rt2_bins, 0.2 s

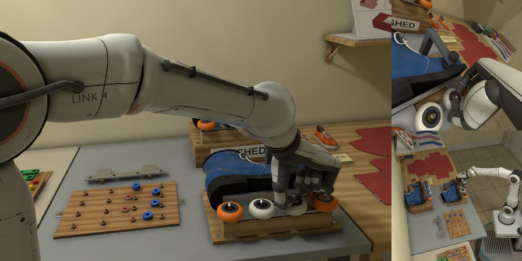R 530 -318 82, 2 -1 -100, 74 -67 2, 6, tips 24 46 154, 26 82 156, 9 64 89, -14 61 80, -31 60 72. Base. Camera -110 -239 516, 90 20 -38, 19 -98 -5

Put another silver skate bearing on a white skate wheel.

0 129 127 139 128 128 128 255 128 125 130 127 130 130 128 128 128 128 128 128 128 128 128 128 128 128
